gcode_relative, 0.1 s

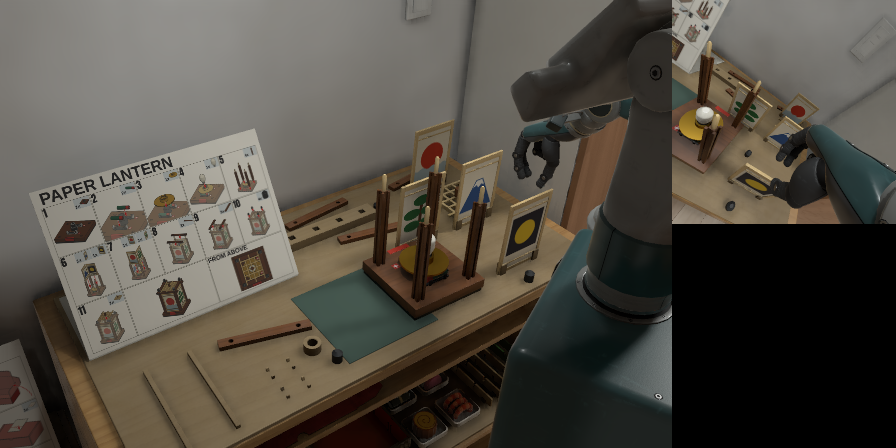R 287 -617 228, 1 3 -100, 91 -42 0, 24, tips 15 28 124, 23 66 125, 6 66 125, -10 41 66, -21 39 60. Base. Camera 28 486 881, 43 -69 -58, -85 -53 0

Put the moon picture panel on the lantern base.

G91 G1 X-1.4 Y-2.0 Z-4.9 A0.0 B0.0 C0.0 S23.7
